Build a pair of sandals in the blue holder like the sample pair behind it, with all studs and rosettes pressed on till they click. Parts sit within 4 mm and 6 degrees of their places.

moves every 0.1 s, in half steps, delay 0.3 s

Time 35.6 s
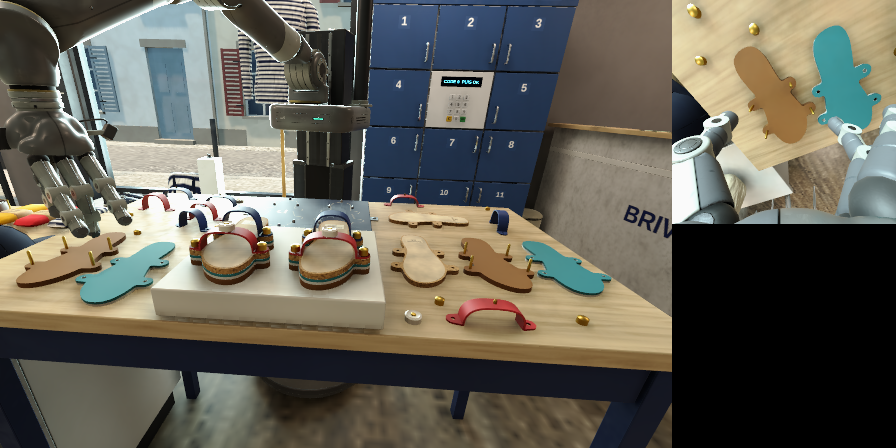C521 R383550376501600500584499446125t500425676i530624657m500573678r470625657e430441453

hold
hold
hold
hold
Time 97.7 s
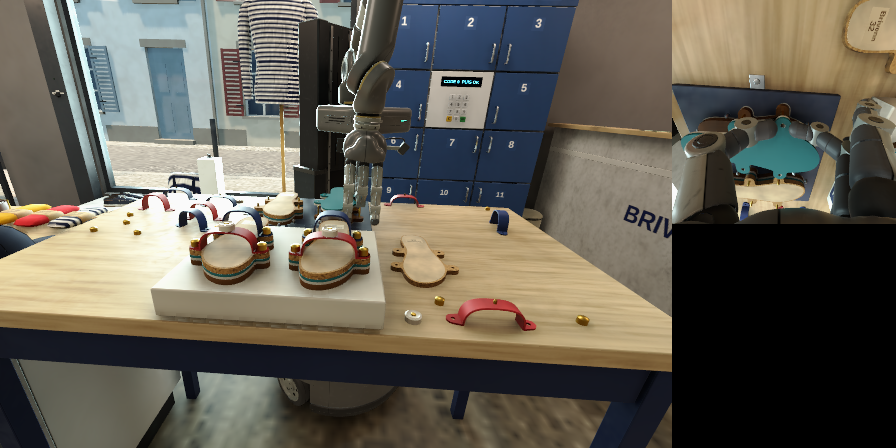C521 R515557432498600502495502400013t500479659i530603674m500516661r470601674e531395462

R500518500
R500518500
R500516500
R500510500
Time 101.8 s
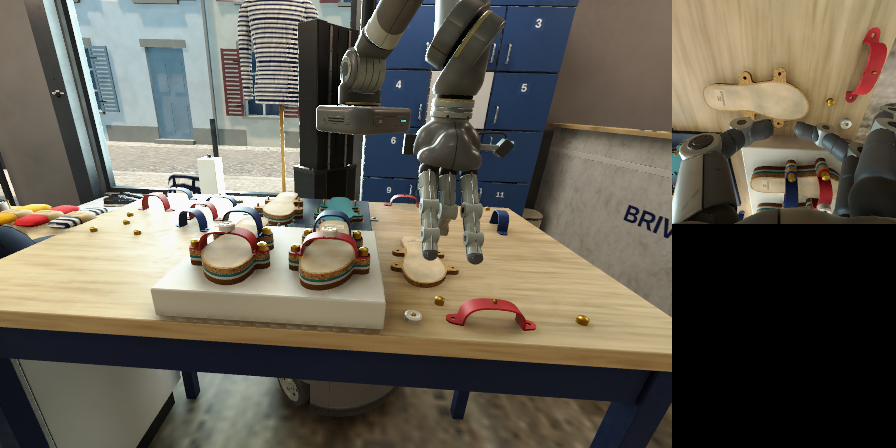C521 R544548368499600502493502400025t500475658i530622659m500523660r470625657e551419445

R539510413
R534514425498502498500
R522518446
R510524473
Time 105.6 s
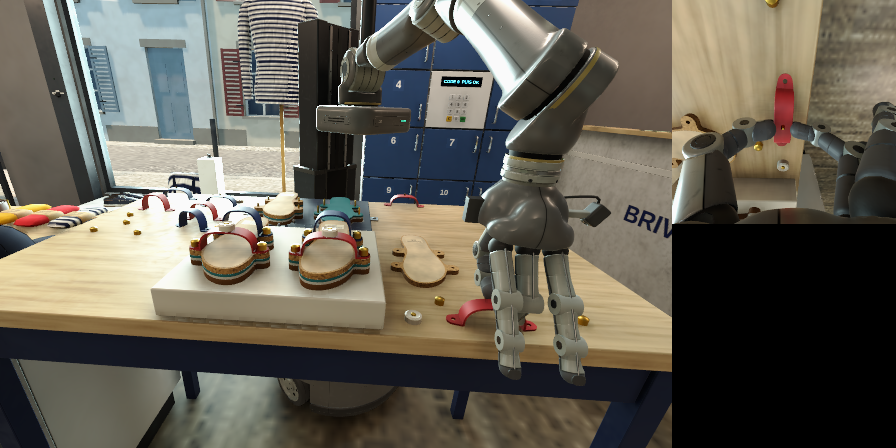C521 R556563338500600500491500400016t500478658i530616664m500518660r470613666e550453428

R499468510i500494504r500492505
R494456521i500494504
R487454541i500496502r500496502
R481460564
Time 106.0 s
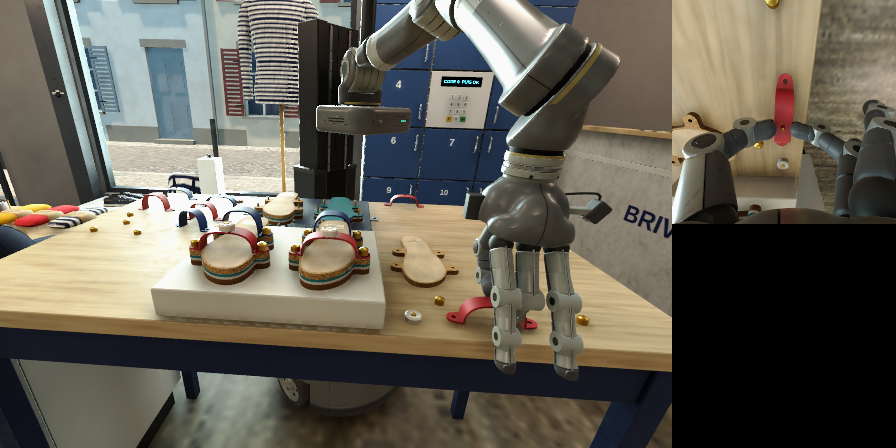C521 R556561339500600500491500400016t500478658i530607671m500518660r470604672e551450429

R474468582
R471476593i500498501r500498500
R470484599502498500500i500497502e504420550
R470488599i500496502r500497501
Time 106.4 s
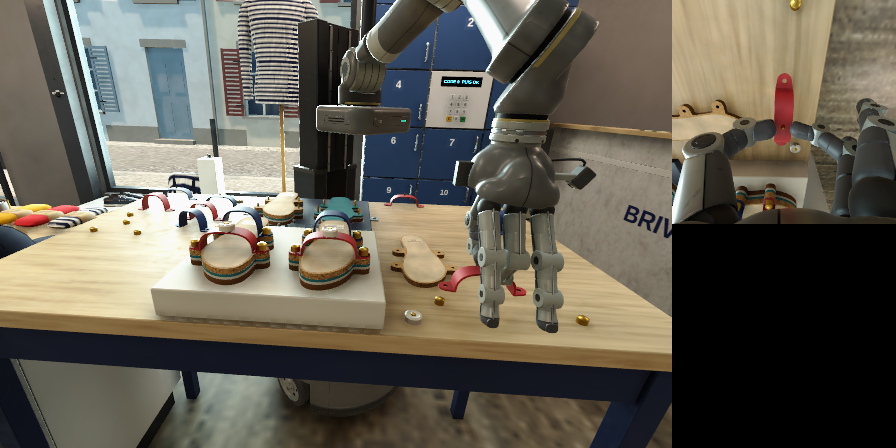C521 R552551352500600499491499400016t500478658i530602673m500518660r470599675e552431437

R466490597
R463492595i500499500r500498501
R457492592i500499500
R453492590
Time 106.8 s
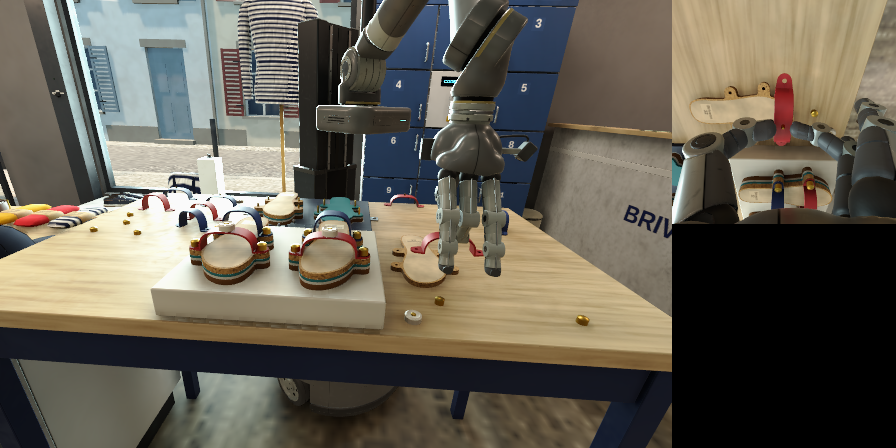C521 R546548371500600499492499400016t500478658i530599675m500518660r470596675e551413449

R447490587i500498501
R440490583
R438492577502498502500
R436492573
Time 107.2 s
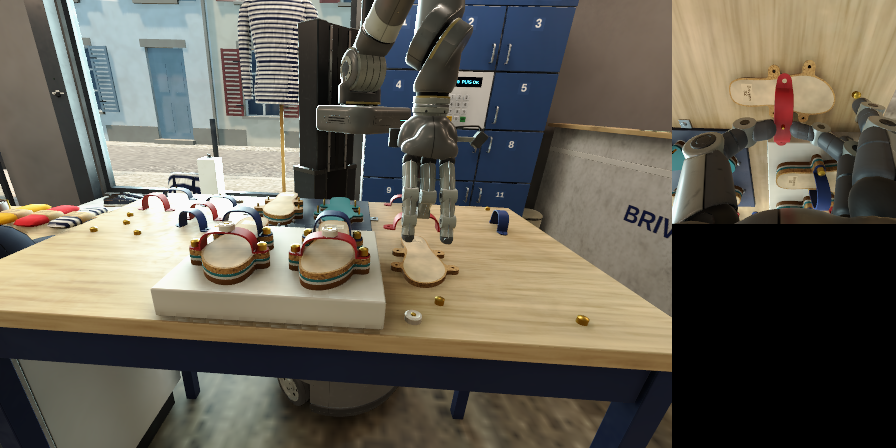C521 R536546392500600499492499400016t500478658i530597675m500518660r470595676e545402458

R429492568
R423490564
R419490561502500500500
R414492555
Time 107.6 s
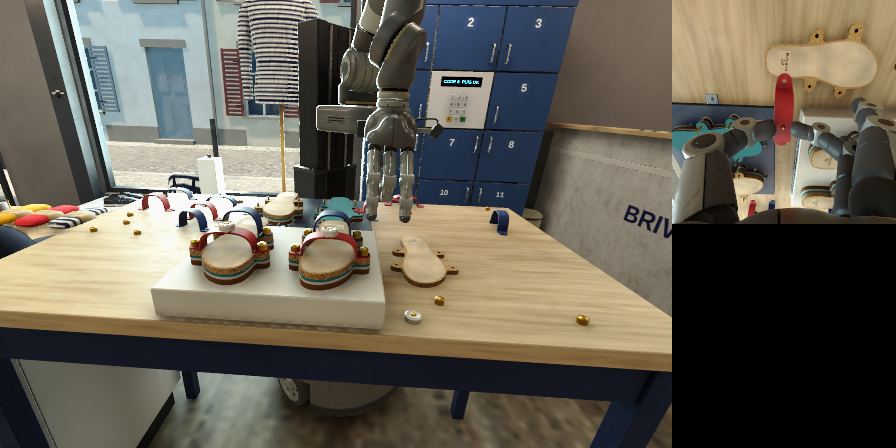C521 R522544409500600499493499400016t500478658i530596676m500518660r470595676e536394465

R412492549
R409492545
R407494544
R405494540
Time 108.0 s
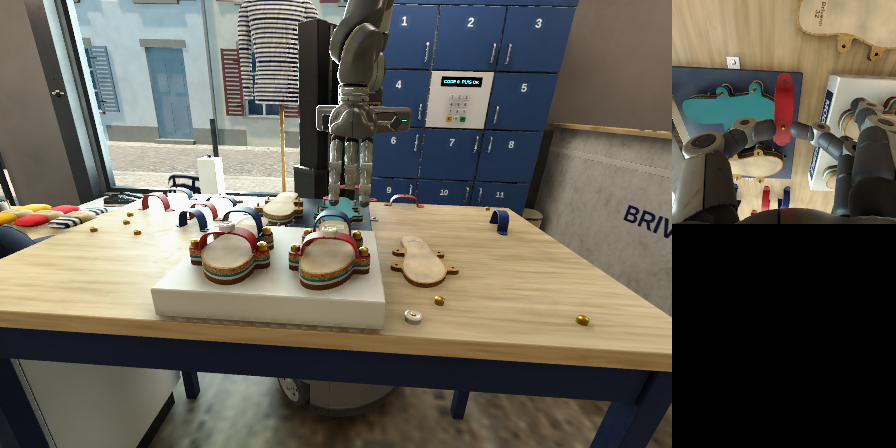C521 R503542422500600500494500400016t500478658i530596676m500518660r470595676e525389470

R403498538500498502500
R407504538
R418516533
R434524525
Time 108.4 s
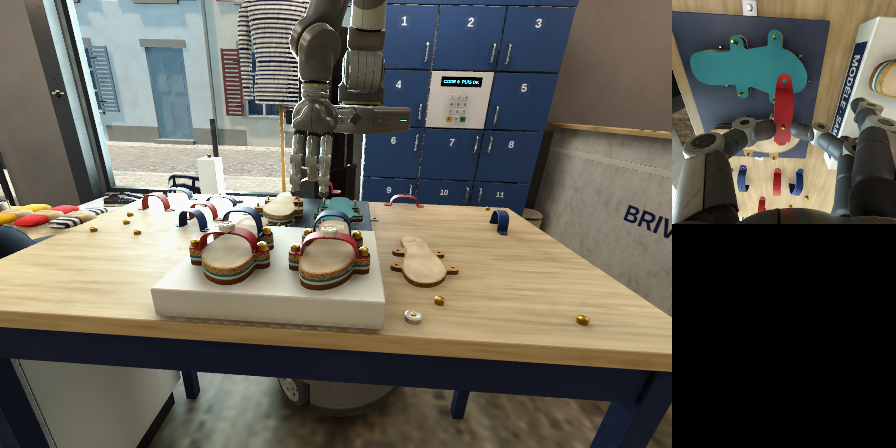C521 R482541431500600500494500400016t500478658i530596676m500518660r470595676e514388473

R459530517
R483530507
R494518502
R500506500500500500500
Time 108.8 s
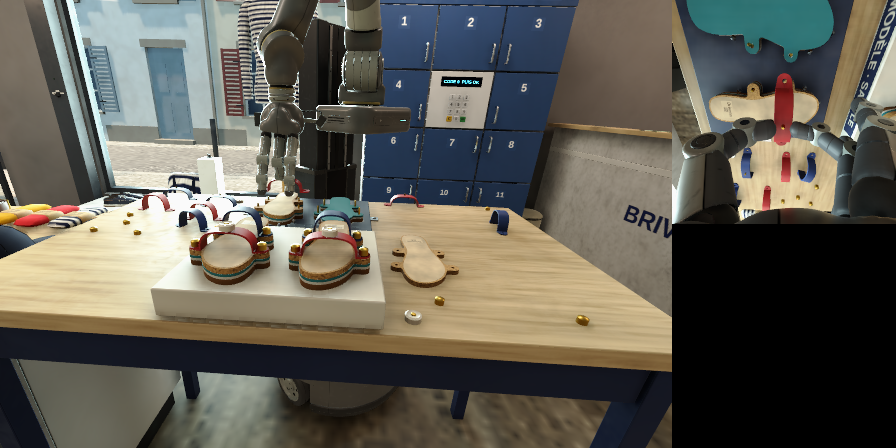C521 R465545438500600500494500400016t500478658i530596676m500518660r470595676e504391469

hold
hold
hold
hold
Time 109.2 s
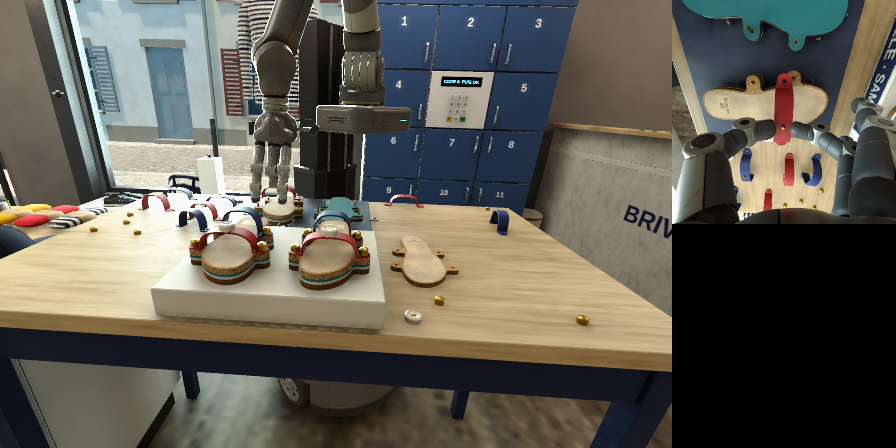C521 R464548439500600500495500400016t500478658i530596676m500518660r470595676e502392467

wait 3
R497506488498502500500
R496512478494502502500
R499514482
R500512494
R500510500
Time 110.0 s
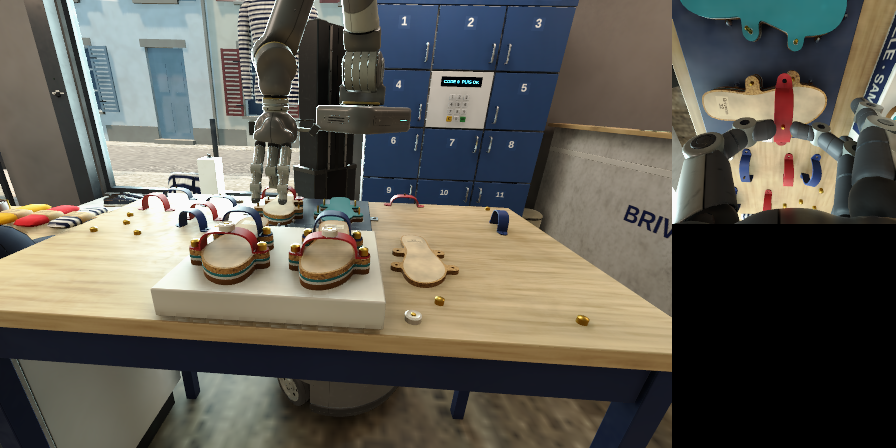C521 R464549437500600499494499400016t500478658i530596676m500518660r470595676e501393466

R500510502
R500510500
R500510500
hold
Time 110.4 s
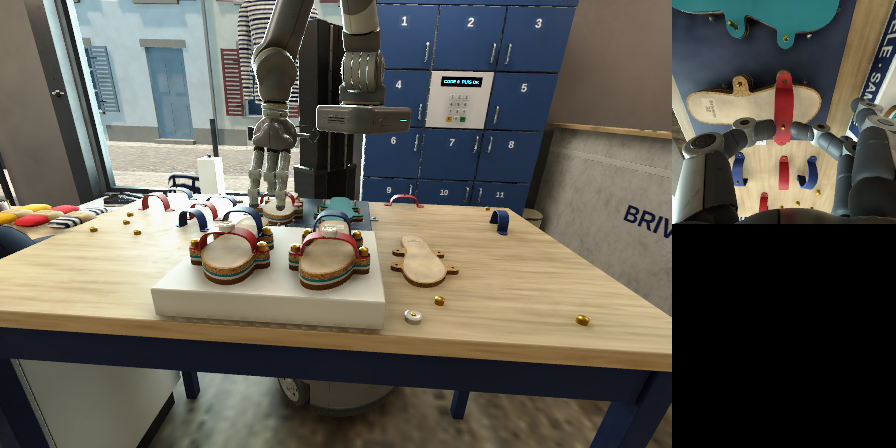C521 R464552435499600498494497400016t500478658i530596676m500518660r470595676e500395464

hold
hold
Rt500504498i500499500m500494497
R500500500t500501499m500498499
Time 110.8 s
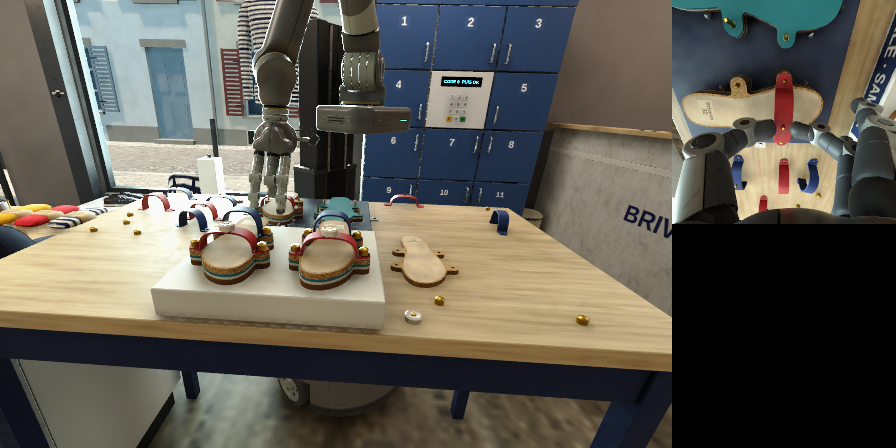C521 R464553435499600497494497400016t500478658i530595676m500518660r470595676e499396464

Rt500499500i500501500m500501500
Rt500498500i500501500m500502500
Rt500496500m500504500
Ri500509495m500505500r500510495
Ri500516491r500519489
Ri500520487r500520488
Ri500518487r500519487
Ri500513490
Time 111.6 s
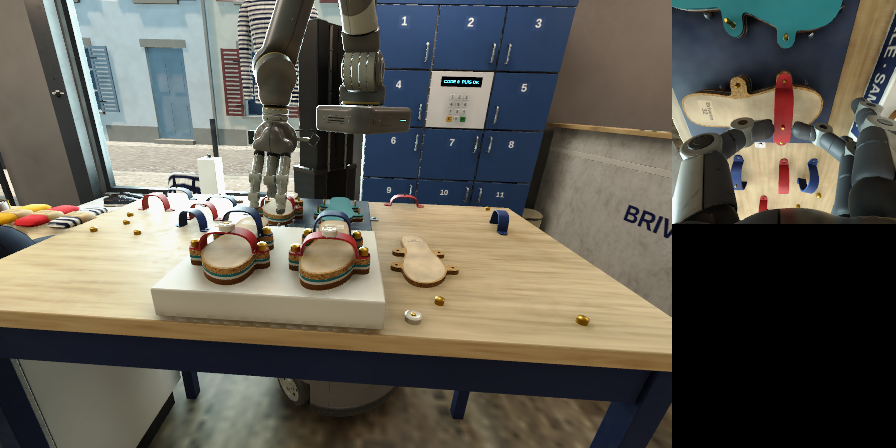C521 R464553435499600497494497400024t500475658i530600674m500522660r470599674e499396464

Ri500509493r500508493
Rr500504496
Rr500503498
R500498500t500499500m500502500
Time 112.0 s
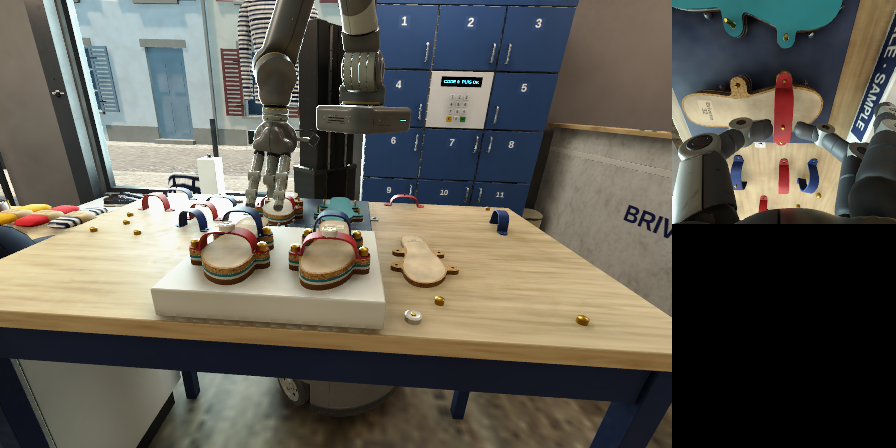C521 R464553435499600497494497400026t500474658i530621660m500523660r470621660e499396464

R500484500r500501500
R502468500m500501500
R514456497
R529452492
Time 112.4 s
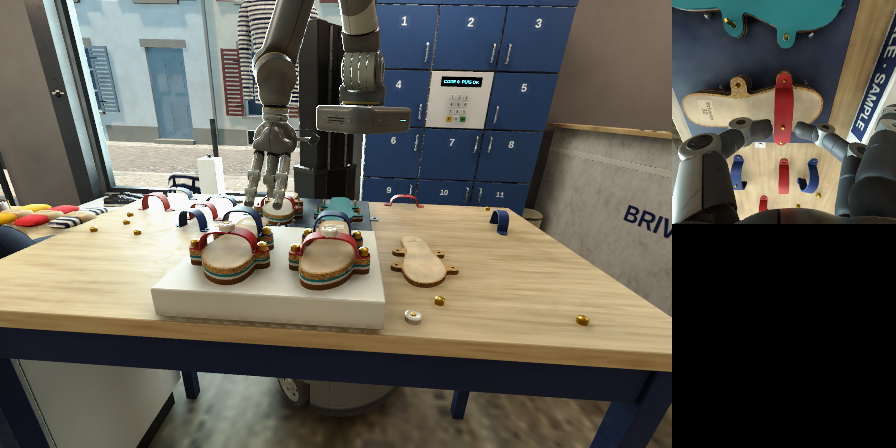C521 R464553435499600498494497400027t500474658i530624657m500524660r470625657e500395465

R551462482
R568476476
R586490471
R596500468e556500500
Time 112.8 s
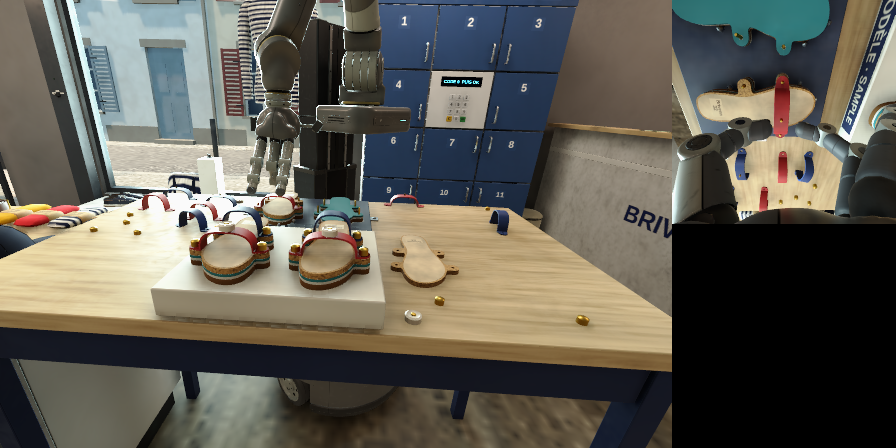C521 R468543434499600497494497400028t500473658i530624657m500525660r470625657e509389471

R599506464e556504496
R597508462498500498500e550506492
R595508456e547508488
R593508452
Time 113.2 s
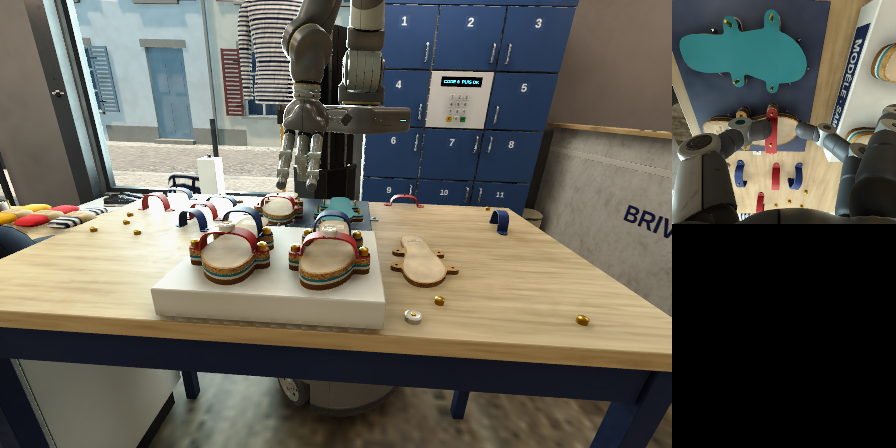C521 R488542427499600497494497400028t500473658i530624657m500525660r470625657e521389471

R592510451
R590510445
R586510441
R581510437
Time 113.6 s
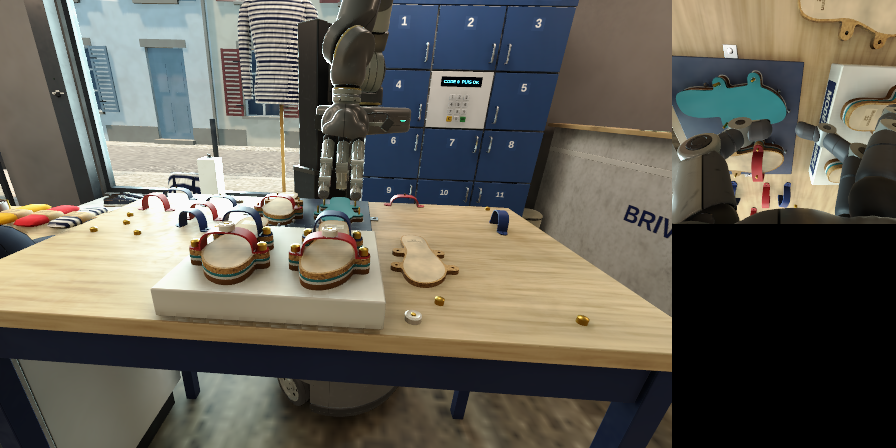C521 R509543417499600497493497400028t500473658i530624657m500525660r470625657e532392468

R579508434
R577508430498498498500
R572510426
R568512424
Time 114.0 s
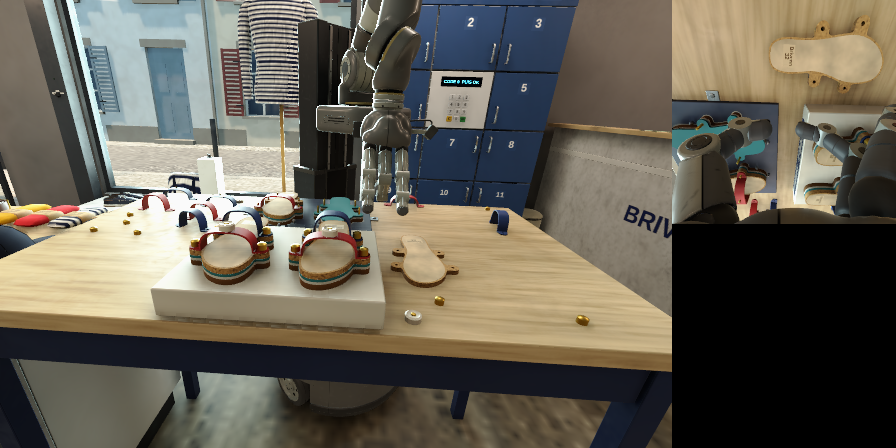C521 R528546404499600497493497400028t500473658i530624657m500525660r470625657e543398462

R568516422496500500500
R564520427
R554530442
R539538455
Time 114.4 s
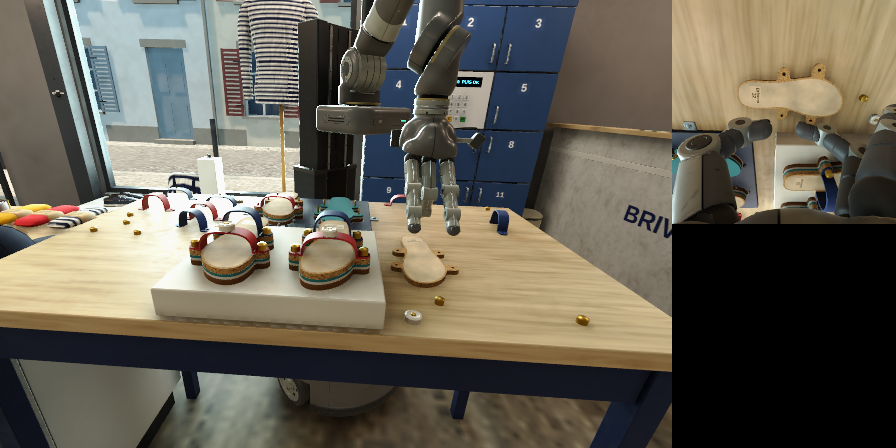C521 R544548387499600497494497400028t500473658i530624657m500525660r470625657e553408455

R520542472
R505538490
R500522500
hold
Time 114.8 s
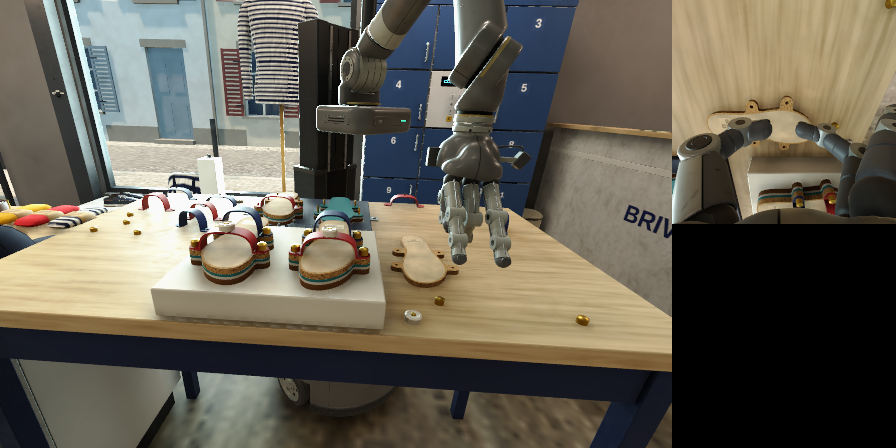C521 R555556375499600496494496400028t500473658i530624657m500525660r470625657e558419448

hold
hold
hold
hold
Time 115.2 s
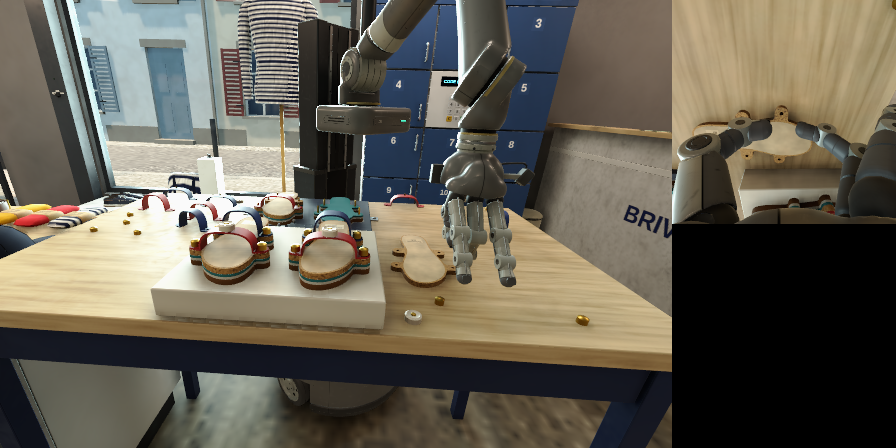C521 R555560375499600495494495400028t500473658i530624657m500525660r470625657e558420447

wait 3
R500516500
R498532500
R498538498
R500534498500500498500
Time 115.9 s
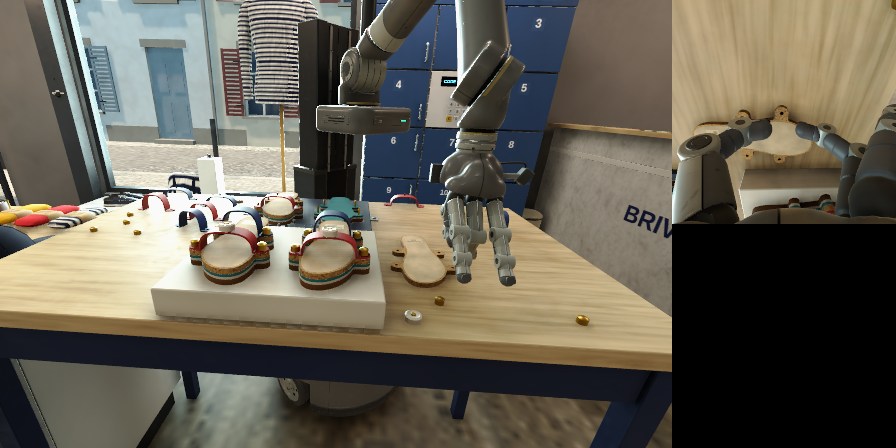C521 R555561375499600495494495400028t500473658i530624657m500525660r470625657e558421447

R500526500
R500516500
hold
hold
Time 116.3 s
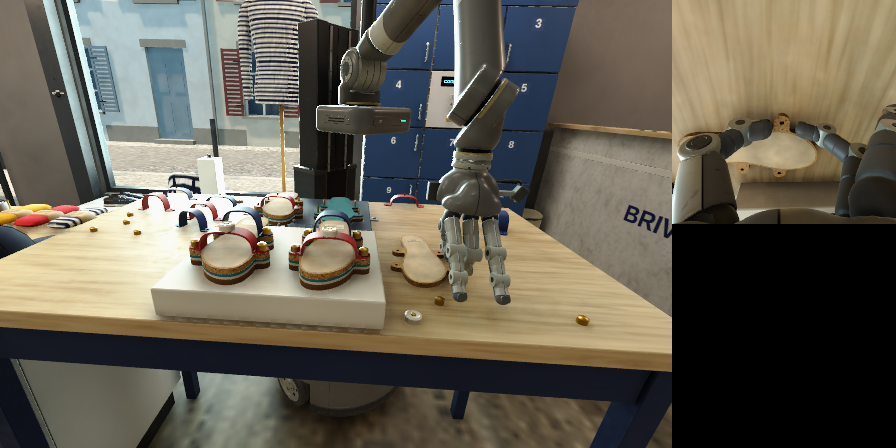C521 R555568374500600495494495400028t500473658i530624657m500525660r470625657e558425443

Rt500505500m500496500
Rm500495500
Rt500505500m500495500
Rt500503500m500495500
Rt500503500m500495500
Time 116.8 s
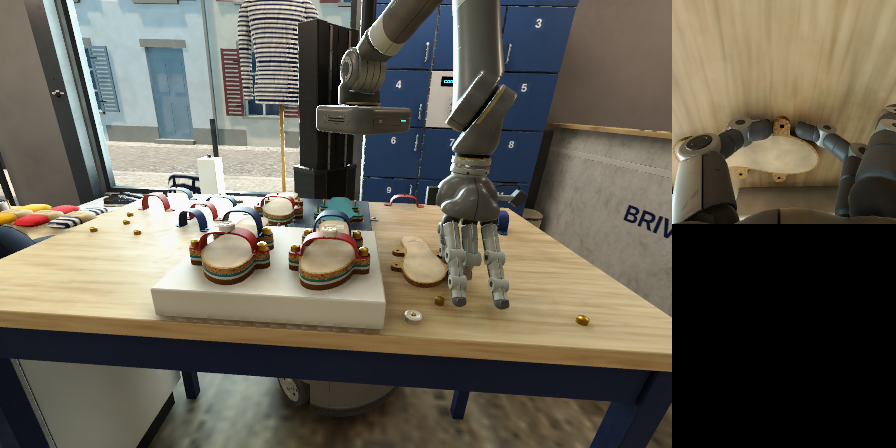C521 R555569374500600495494495400025t500475658i530624657m500523660r470625657e558426443

Rt500503500m500495500
Rt500499500m500495500
Rt500502498i500499501m500495497r500498501
Ri500498502r500497503
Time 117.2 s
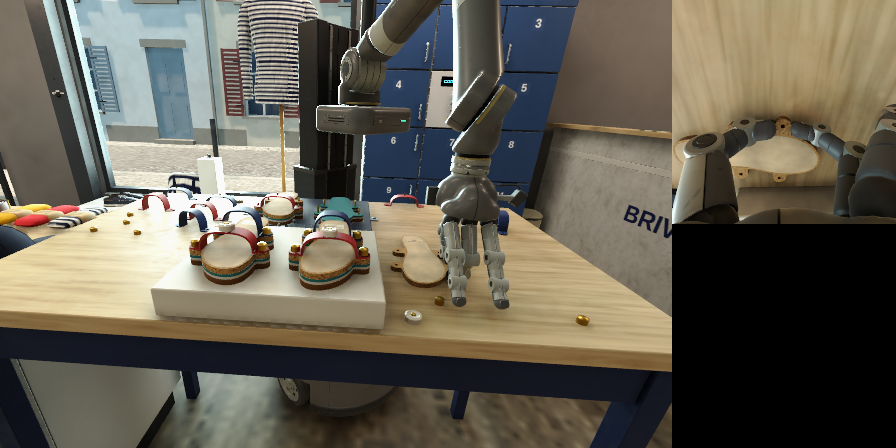C521 R555569374500600495494495400015t500479658i530624657m500517660r470625657e558426443

Rt500505498i500497503m500495497r500495504
Ri500497503m500494498r500494505
Ri500497503m500493497r500497503
Rt500505498i500497502m500492497r500501499
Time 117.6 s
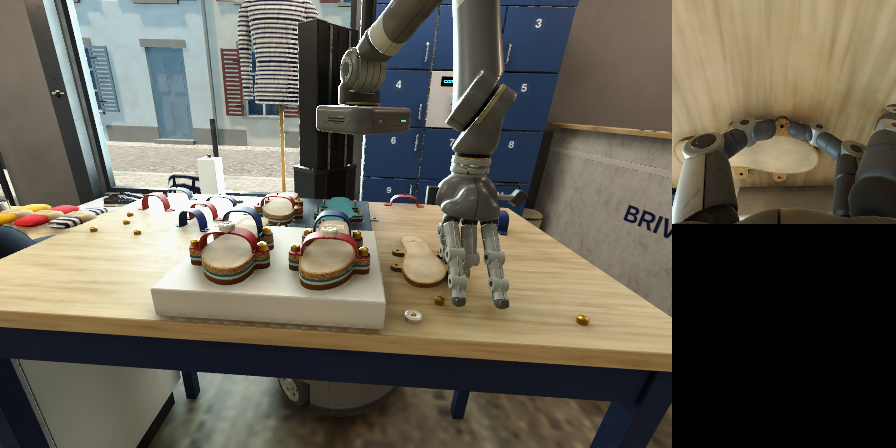C521 R555569374500600495494495400014t500478658i530623658m500516660r470623658e558426443

R500500500
R500492500t500506497i500498502m500491496r500502498
R498482502t500507497i500494504m500490495r500502498
R496460504
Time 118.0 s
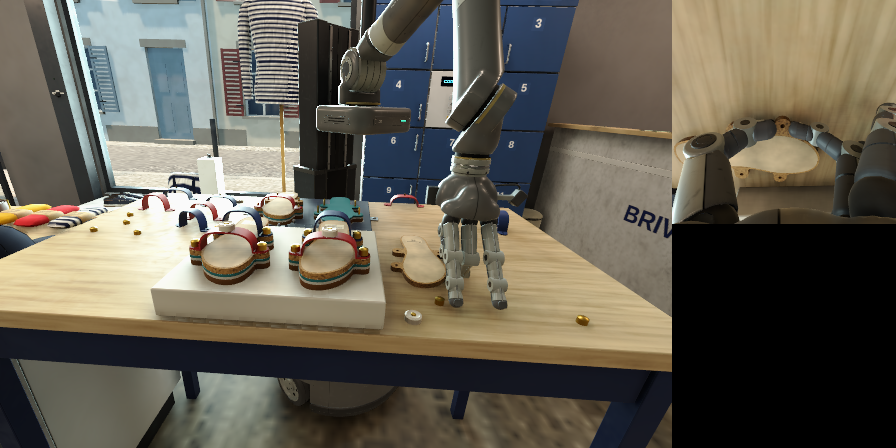C521 R555569374500600495494495400014t500479658i530619662m500516660r470616665e558426443

R494440506t500508496m500488494r500503498e502462528
R489434515t500509495i500495503r500503498
R484438523m500487493
R473446536t500510495i500495503m500486493r500501499
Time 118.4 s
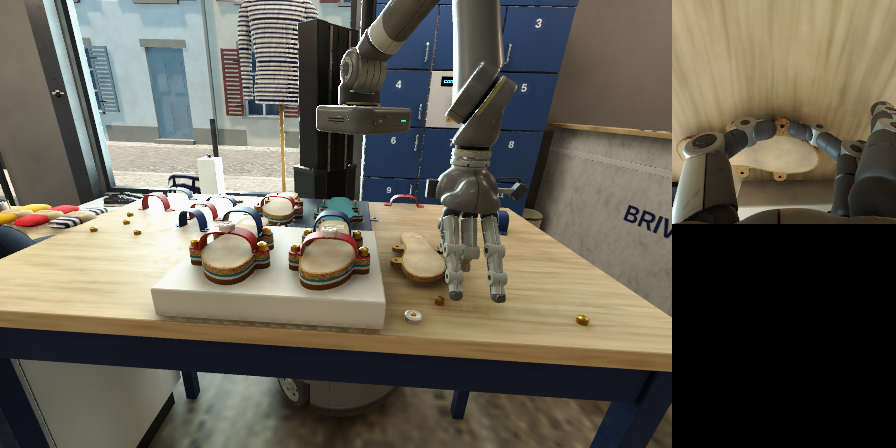C521 R555563375500600495494495400014t500479659i530613666m500516660r470613667e557420447

R462454547
R452466558t500511494i500497502m500484492r500499501
R447476568i500497502m500484491r500497502
R440488577
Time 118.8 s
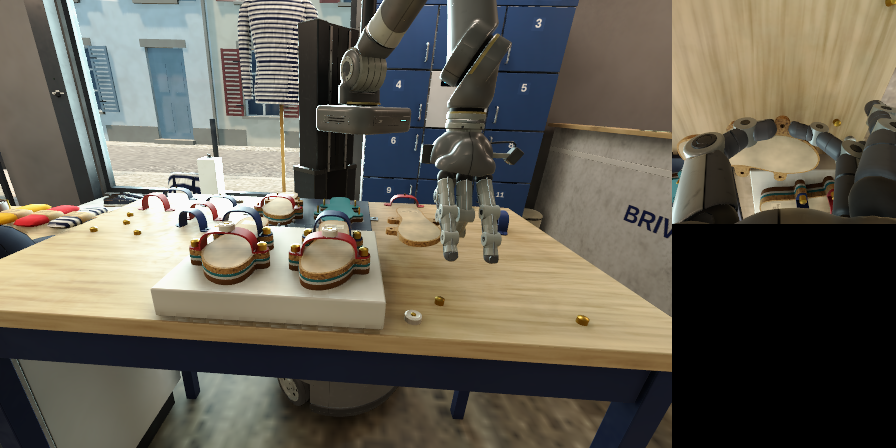C521 R550550381500600494494495400014t500479659i530608669m500516660r470615665e553408455

R436496581t500512493i500497502m500482490r500497502
R434504583i500497502r500496502
R435508585t500513493i500496502m500481489r500496503
R433510586t500513492m500480488r500495503
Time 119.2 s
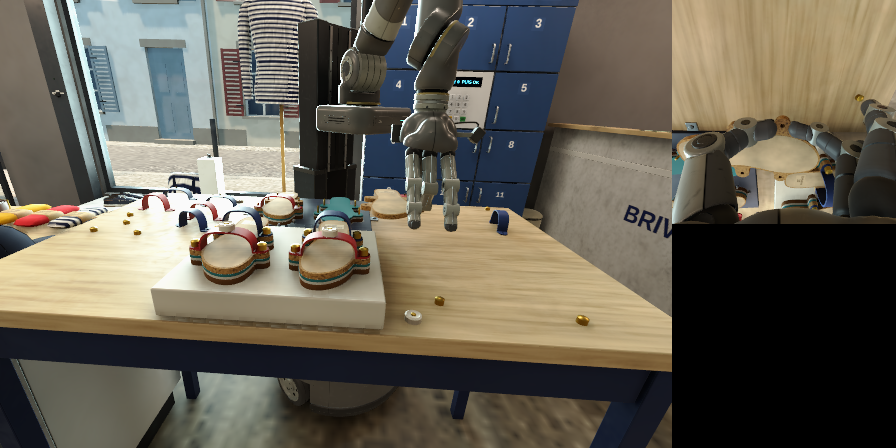C521 R537545397500600494494494400014t500479659i530605671m500516661r470612667e545398463

R432510584t500514492i500497502r500495503
R438514579502498500500t500514491i500497501m500479487r500498501
R445516571t500515491i500497502m500478487r500497502
R462520549i500497501r500496502
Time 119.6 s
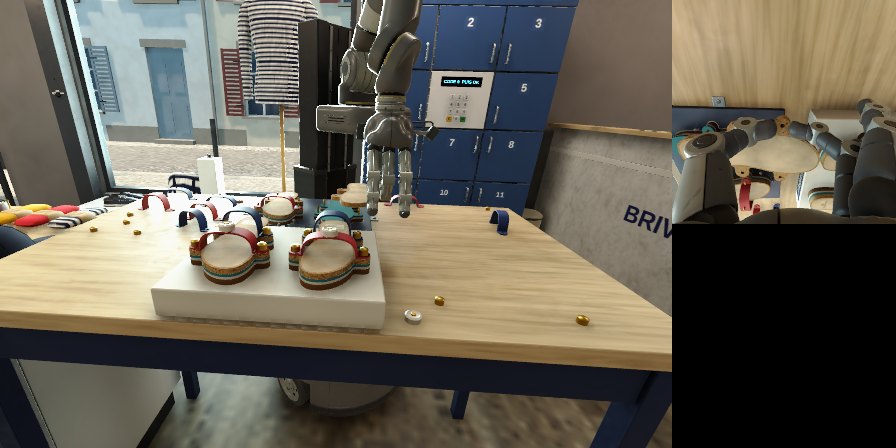C521 R522547416500600494494494400014t500479659i530601673m500516661r470607671e534392468

R480522526i500497501m500477486
R493516511
Rt500516490i500498501r500497501
Rr500496502
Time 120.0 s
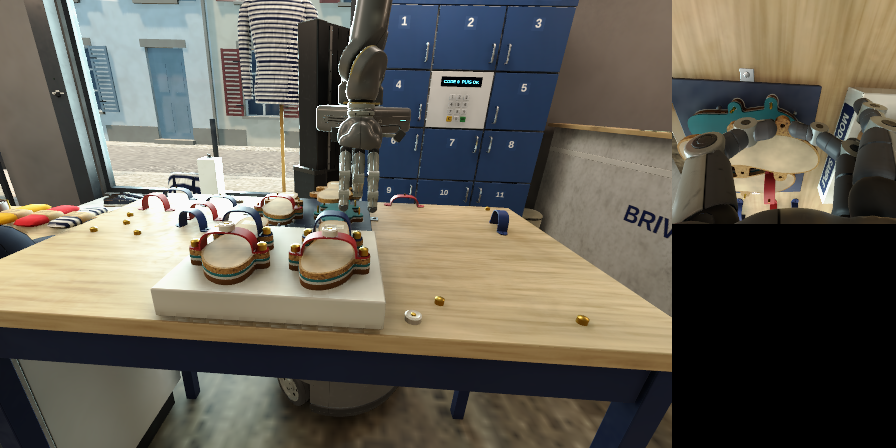C521 R512551430501600495495495400014t500479659i530598675m500516661r470602673e525391468

hold
Rr500496502
hold
hold
